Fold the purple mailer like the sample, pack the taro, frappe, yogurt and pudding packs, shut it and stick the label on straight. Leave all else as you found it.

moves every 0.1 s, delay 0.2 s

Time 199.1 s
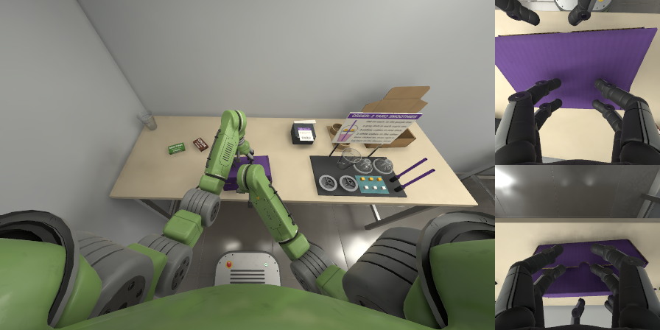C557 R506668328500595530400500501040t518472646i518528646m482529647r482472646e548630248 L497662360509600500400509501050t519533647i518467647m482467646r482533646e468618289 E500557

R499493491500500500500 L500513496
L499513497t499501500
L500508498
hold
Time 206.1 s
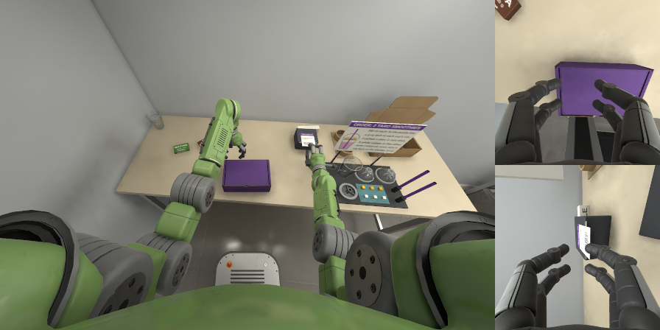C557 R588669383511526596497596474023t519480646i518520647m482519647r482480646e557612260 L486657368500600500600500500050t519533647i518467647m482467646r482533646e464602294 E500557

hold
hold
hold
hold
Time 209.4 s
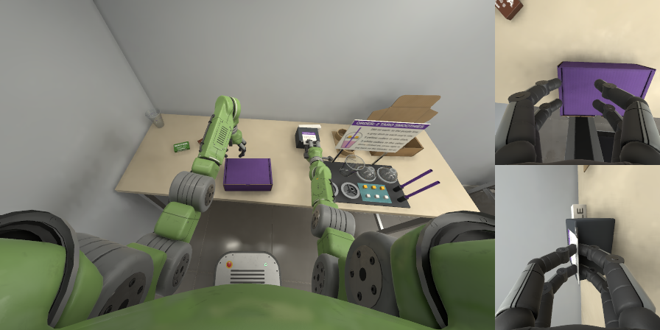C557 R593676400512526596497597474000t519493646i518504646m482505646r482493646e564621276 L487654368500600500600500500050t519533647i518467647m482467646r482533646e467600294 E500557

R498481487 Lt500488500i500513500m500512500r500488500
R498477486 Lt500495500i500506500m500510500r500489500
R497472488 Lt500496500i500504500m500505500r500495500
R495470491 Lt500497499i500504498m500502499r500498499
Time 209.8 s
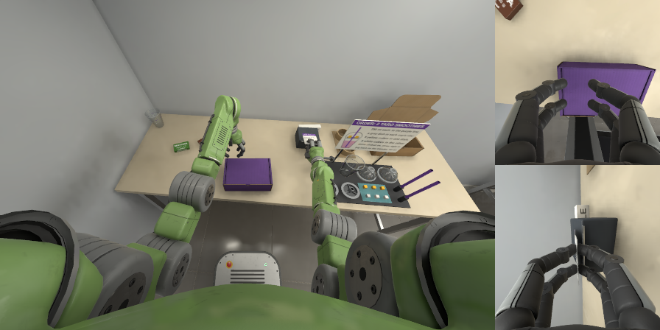C557 R593671396512526596497597474000t519493646i518504646m482505646r482494646e562619272 L487654368500600500600500500028t519522647i518478647m482477646r482524647e467600294 E500557

R491473495499501500500 Lt500491498i500513496m500509497r500491497
R487479498498503500500e492490491 Lt500498499i500504499m500503499r500496499
R485481499498504500500 Lt500495499i500508498m500509498r500491498
R485482498498504500500 Lt500504501i500494502m500496502r500504502
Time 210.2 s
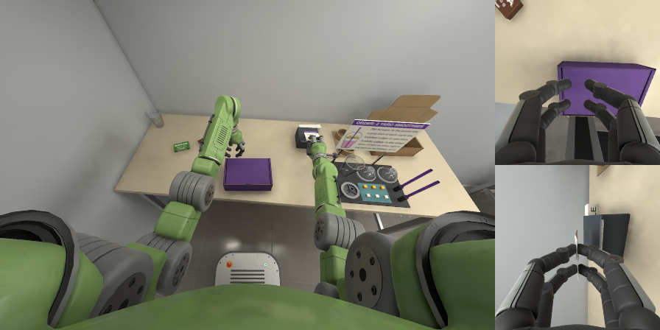C557 R590659393513528595496596473000t519493646i518504646m482505646r482494646e560609267 L487654369500600500600500500014t519516646i518486645m482484645r482516645e467600294 E500557

R489487498e496490498
Re498502498
hold
hold
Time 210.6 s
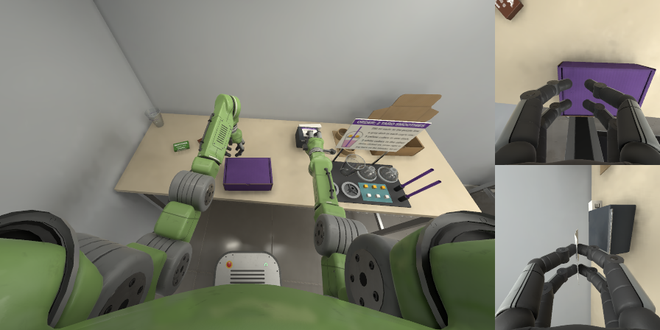C557 R585652393517530594495595470000t519493646i518504646m482505646r482494646e558603265 L487652369500600500600500500019t519518646i518483646m482482646r482518646e467599294 E500557

hold
hold
hold
hold
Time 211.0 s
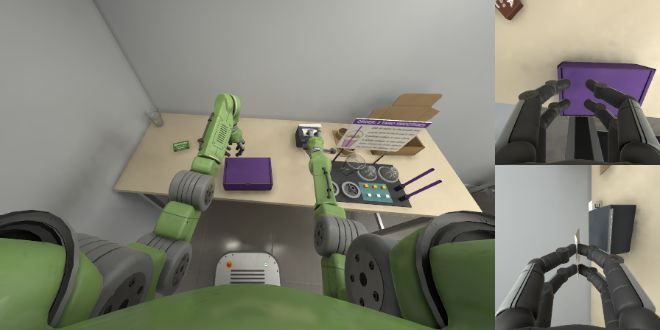C557 R585652393517530594495595471000t519493646i518504646m482505646r482494646e557603264 L487652369500600500600500500022t519519646i518482646m482481647r482519647e467599294 E500557

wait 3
R482491505506500498500
R464483511511500496500
R455482509511501496500
R454482504510501496500
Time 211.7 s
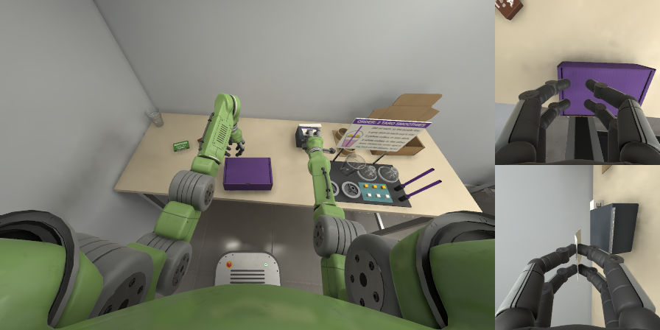C557 R582650394517526595496596474000t519493646i518504646m482505646r482494646e556606264 L486652369500600500600500500022t519519646i518481646m482481647r482519647e467599294 E500557

R453485498509501497500i500483491m500482490r500517491
R453487493508501499500e490509495
R454491487505501500500e491505493
R456495482503501500500e492501491
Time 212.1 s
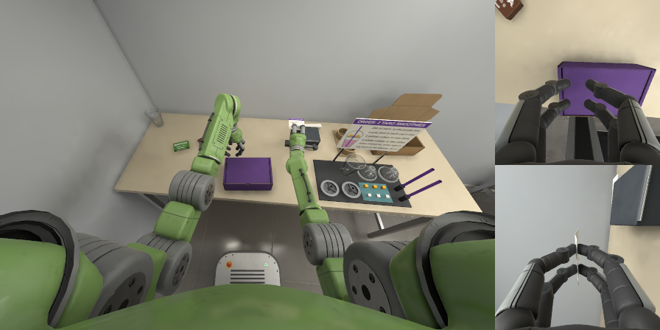C557 R562643397520511597501599488000t519493646i518504646m482505646r482494646e552611262 L487652368500600500600500500022t519519646i518481646m482481647r482519647e467599294 E500557

R458497477502500501500e494501487
R461501471499499502500e497504483
R465504467497499503500e501506479
R468507465495498502500
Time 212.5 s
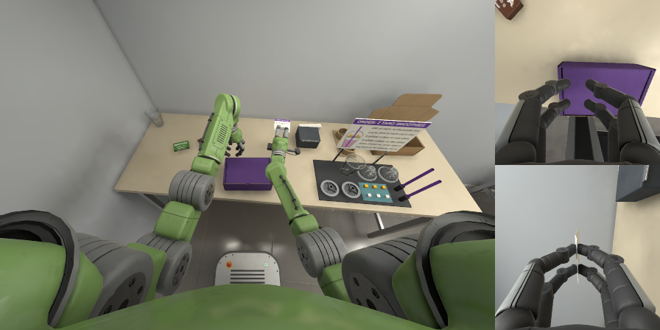C557 R543641390521506597501600494000t519493646i518504646m482505646r482494646e548612257 L487652369500600500600500500022t519519646i518481646m482481647r482519647e467599294 E500557

R470510464493497502500
R471510463492496502500
R472511463491495502500
R471511463491495502500
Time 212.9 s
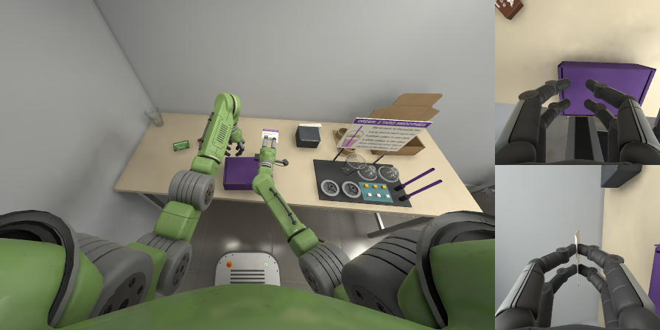C557 R528643375519514597497599486000t519493646i518504646m482505646r482494646e549611248 L487651369500600500600500500022t519519646i518481646m482481647r482519647e467599294 E500557

R471512463491494501500
R471511464490493501500
R470510465490492501500
R471509467491492500500
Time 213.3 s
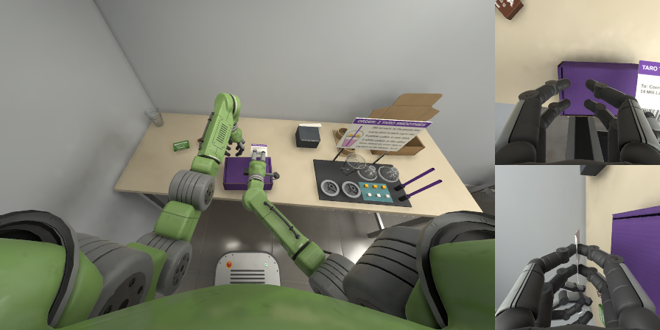C557 R515649359511528595497596472000t519493646i518504646m482505646r482494646e553608241 L487651369500600500600500500022t519519646i518481646m482481647r482519647e467599295 E500557

R482506479494495500500
hold
hold
hold
